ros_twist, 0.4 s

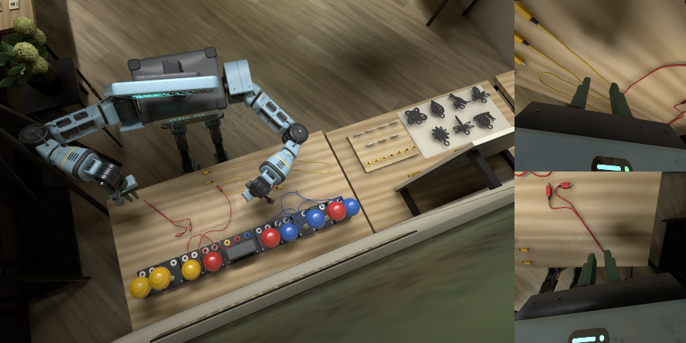R 421 -302 1003, 18 6 -98, 30 -95 0, 16. L 485 205 897, -21 -11 -97, 45 -90 1, 36. Base. Camera 848 85 2208, -33 13 -94, 24 97 5

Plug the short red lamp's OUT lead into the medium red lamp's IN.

right_twist: {linear: {x: 0.000, y: 0.000, z: 0.000}, angular: {x: 0.00, y: 0.00, z: 0.00}}
right_gripper: {position: 0.016}
left_twist: {linear: {x: -0.046, y: -0.221, z: -0.064}, angular: {x: -0.39, y: 0.74, z: 0.20}}
left_gripper: {position: 0.036}
cmd_vel: {linear: {x: 0.000, y: 0.000}, angular: {z: 0.000}}
